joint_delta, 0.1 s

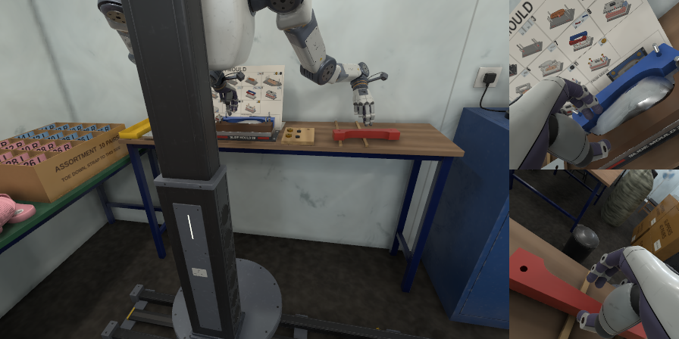R joints 46 13 39 38 -52 -115 138, 457 -529 896, -12 -11 -99, -99 -6 13, 40, tips 15 19 124, 24 74 125, 6 74 125, -10 40 66, -22 39 60. L joints 62 28 -109 126 7 -93 105, 400 39 954, 14 0 -99, -99 5 -14, 36, tips 15 -21 125, 24 -72 126, 6 -73 126, -10 -41 66, -21 -39 60. Torso joints 844. Base. Camera -680 -310 1234, 87 21 -45, 21 -98 -5

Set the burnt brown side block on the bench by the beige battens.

R498498499506500497498499t500501500i500500500l500500500 L471428494430483493515501t500501500i500500500m501500500r500500499l500500500 B500500500
